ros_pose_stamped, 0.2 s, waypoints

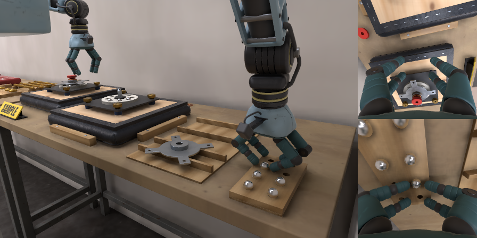R 284 -533 9, 14 -2 -99, 17 99 0, 23, tips 19 -19 109, 19 19 109, -19 20 109, -19 -20 109. L 403 224 150, 0 0 -100, -98 21 0, 49, tips 18 33 131, 19 -33 131, -19 -33 131, -19 33 131. Base. Camera -182 -669 255, 76 58 -30, 60 -80 -3
right_pose: {position: {x: 0.2840, y: -0.5327, z: 0.0095}, orientation: {x: 0.083, y: 0.994, z: -0.006, w: 0.071}}
right_gripper: {position: 0.0225}
right_thumb: {thumb_x: 0.0185, thumb_y: -0.0194, thumb_z: 0.1085}
right_index: {index_x: 0.0186, index_y: 0.0193, index_z: 0.1086}
right_middle: {middle_x: -0.0186, middle_y: 0.0198, middle_z: 0.1088}
right_ring: {ring_x: -0.0186, ring_y: -0.0196, ring_z: 0.1093}
left_pose: {position: {x: 0.4027, y: 0.2240, z: 0.1504}, orientation: {x: -0.628, y: 0.778, z: 0.000, w: 0.001}}
left_gripper: {position: 0.0491}
left_thumb: {thumb_x: 0.0184, thumb_y: 0.0327, thumb_z: 0.1313}
left_index: {index_x: 0.0186, index_y: -0.0326, index_z: 0.1312}
left_middle: {middle_x: -0.0186, middle_y: -0.0327, middle_z: 0.1308}
left_ring: {ring_x: -0.0186, ring_y: 0.0326, ring_z: 0.1313}
base: {forward: 0.0000, left: 0.0000, turn_left: 0.000}

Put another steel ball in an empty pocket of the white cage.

right_pose: {position: {x: 0.2838, y: -0.5328, z: 0.0068}, orientation: {x: 0.083, y: 0.994, z: -0.006, w: 0.071}}
right_gripper: {position: 0.0232}
right_thumb: {thumb_x: 0.0185, thumb_y: -0.0199, thumb_z: 0.1095}
right_index: {index_x: 0.0186, index_y: 0.0197, index_z: 0.1093}
right_middle: {middle_x: -0.0186, middle_y: 0.0199, middle_z: 0.1087}
right_ring: {ring_x: -0.0186, ring_y: -0.0195, ring_z: 0.1094}
left_pose: {position: {x: 0.4024, y: 0.2241, z: 0.1503}, orientation: {x: -0.628, y: 0.778, z: 0.000, w: 0.001}}
left_gripper: {position: 0.0492}
left_thumb: {thumb_x: 0.0184, thumb_y: 0.0329, thumb_z: 0.1313}
left_index: {index_x: 0.0186, index_y: -0.0329, index_z: 0.1312}
left_middle: {middle_x: -0.0186, middle_y: -0.0327, middle_z: 0.1316}
left_ring: {ring_x: -0.0186, ring_y: 0.0322, ring_z: 0.1315}
